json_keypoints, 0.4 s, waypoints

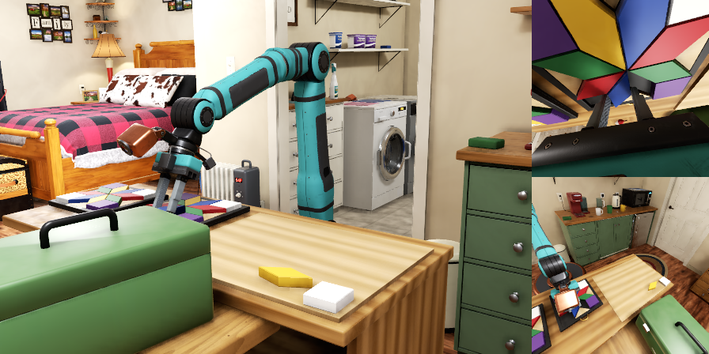R 736 166 922, 47 10 -88, -21 98 0, 37. Camera 1343 1218 1250, -64 -74 -22, -75 66 -2
{"arm": {"points": [679.9, 153.1, 1027.6, 742.0, 137.9, 922.1, 730.0, 193.4, 922.4]}}

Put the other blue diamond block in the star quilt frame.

{"arm": {"points": [680.1, 153.0, 1026.0, 743.9, 129.4, 920.4, 728.4, 201.6, 920.7]}}
